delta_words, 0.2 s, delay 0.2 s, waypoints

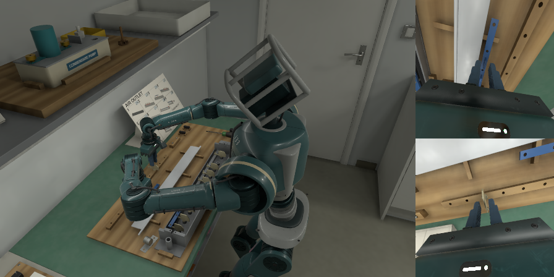R -291 934 1134, -1 100 0, -37 0 -93, 19. L -312 947 899, 0 100 0, -93 0 38, 19. Base. Camera 1828, -2 58 82, 100 3 0

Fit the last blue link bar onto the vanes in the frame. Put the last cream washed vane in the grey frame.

R down 19 away 1 tipaway 0 L down 16 tipaway 0 B500500500
